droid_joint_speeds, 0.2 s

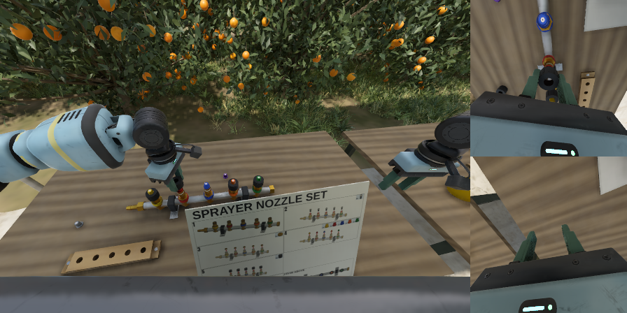R joints 96 80 -79 104 88 -90 24, 418 -479 167, 0 0 -100, 1 100 0, 51. L joints 104 44 -89 113 86 -90 149, 437 184 155, 0 1 -100, -98 19 0, 34. Torso joints 468. Base. Camera 153 0 568, 69 0 -72, 0 -100 0

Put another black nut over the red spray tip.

[0.00, 0.00, 0.00, 0.00, 0.00, 0.00, 0.00, 0.54, -0.12, 0.00, -0.05, 0.00, -0.13, 0.09, 0.01, 1.00, 0.000, 0.000, 0.000, 0.00]
